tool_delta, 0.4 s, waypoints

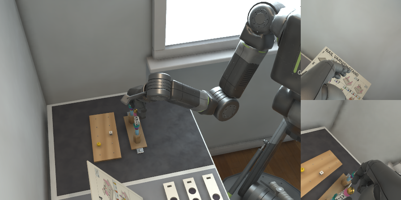R -53 928 865, -6 100 -3, -49 0 87, 16, tips 17 25 106, 17 69 108, 7 44 74, -10 40 66, -22 39 59. L 226 702 391, -64 17 75, 76 -1 65, 96, tips 15 12 123, 21 -106 124, 4 -106 125, -13 -107 122, -28 -104 102. Base. Camera 1088, 0 71 71, 100 0 0

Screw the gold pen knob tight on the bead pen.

R500500505500492498501t500500500i500500500m500500500r500500500l500500500 L500500500
